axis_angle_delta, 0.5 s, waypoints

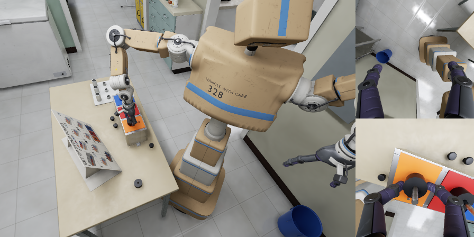R 170 -481 170, 0 0 -100, -39 -92 0, 38, tips 0 -27 146, 0 28 146. L 287 332 546, 0 0 -100, 0 -100 0, 126, tips 0 74 146, 0 -74 147. Base. Camera 719 -4 1093, -60 -20 -78, -43 90 10

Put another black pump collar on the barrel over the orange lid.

right position: 0.0 0.0 0.0; rotation: 0.00 0.00 -1.00 22.0; gripper: 2.3; thumb: 0.0 2.6 -1.0; index: 0.0 -3.7 -1.6
left position: 0.0 0.0 0.0; thumb: 0.0 0.0 0.0
base: 0.0 0.0 0.0
